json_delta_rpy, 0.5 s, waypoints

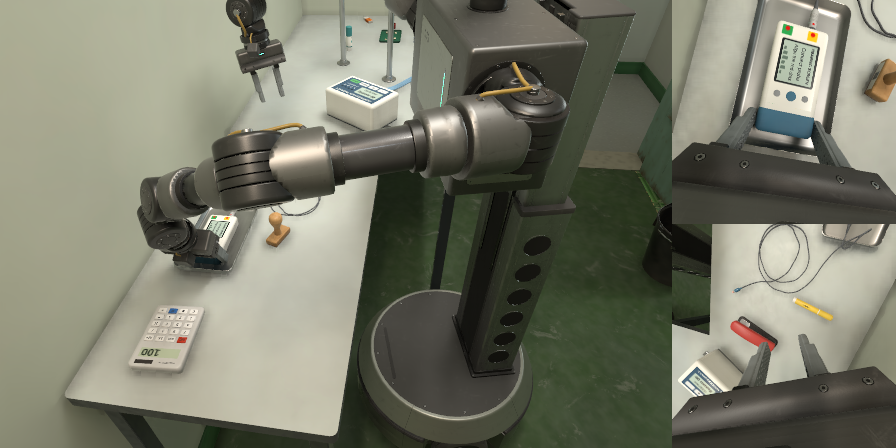R 463 -300 213, -15 12 -98, 96 24 -12, 40. L 625 72 22, -11 -46 -88, -97 24 0, 75. Base. Camera 364 815 750, -3 -74 -67, -100 8 -4

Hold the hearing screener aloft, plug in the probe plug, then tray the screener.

{"right": {"position": {"x": 1.1, "y": 0.9, "z": 0.2}}, "left": {"position": {"x": 0.0, "y": 0.0, "z": 10.0}, "rotation": {"roll": -0.5, "pitch": -0.3, "yaw": 0.6}, "grip": 0.80}, "base": {"forward": -0.1, "left": 0.0, "turn_left": 0.0}}
